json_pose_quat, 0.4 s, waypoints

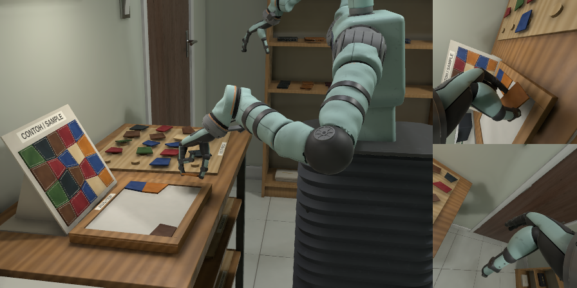R 360 -376 275, 0 0 -100, 91 -42 0, 81, tips 13 -10 103, 18 89 104, 3 90 105. L 426 327 64, 7 30 -95, -98 18 -1, 24, tips 13 -10 104, 13 -57 105, 6 -37 54. Base. Camera 146 1393 486, 19 -93 -30, -98 -20 0
{"right": {"position": [0.360, -0.376, 0.275], "rotation": [0.000, -0.843, -0.538, -0.001], "gripper": 0.081, "thumb": [0.013, -0.010, 0.103], "index": [0.018, 0.089, 0.104], "middle": [0.003, 0.090, 0.105]}, "left": {"position": [0.426, 0.327, 0.064], "rotation": [0.122, -0.633, 0.758, 0.094], "gripper": 0.024, "thumb": [0.013, -0.010, 0.104], "index": [0.013, -0.057, 0.105], "middle": [0.006, -0.037, 0.054]}, "base": [0.000, 0.000, 0.000]}

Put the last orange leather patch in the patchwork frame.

{"right": {"position": [0.361, -0.377, 0.274], "rotation": [0.001, -0.843, -0.538, -0.002]}, "left": {"position": [0.424, 0.342, 0.047], "rotation": [0.123, -0.704, 0.689, 0.120], "gripper": 0.009, "thumb": [0.013, -0.017, 0.104], "index": [0.014, -0.051, 0.104], "middle": [0.005, -0.037, 0.054]}, "base": [0.000, -0.001, -0.001]}
